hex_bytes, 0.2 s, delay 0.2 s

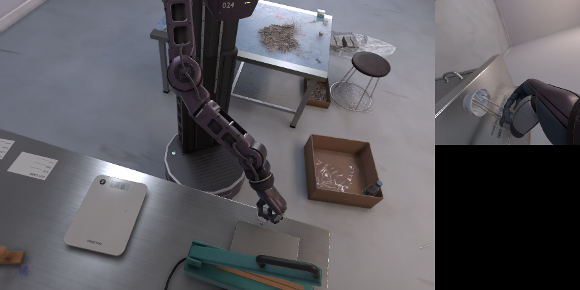R 197 735 283, -19 87 -46, 92 0 -38, 0, tips 15 33 90, 16 43 92, 6 36 58, -8 34 52, -18 33 46. Camera 1650, 6 81 59, 100 -8 0

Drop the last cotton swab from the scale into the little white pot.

820801838800800800FFC800800800800800800800800800800800800800800800
